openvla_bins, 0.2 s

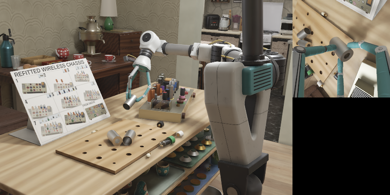R -67 4 1556, -29 93 -23, 41 34 85, 35, tips 0 -20 197, 23 10 198, -23 10 198. Base. Camera 548, 3 -96 -28

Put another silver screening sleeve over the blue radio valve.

142 102 135 155 139 108 28 128 130 128 126 126 128 130 126 128 128 128 128
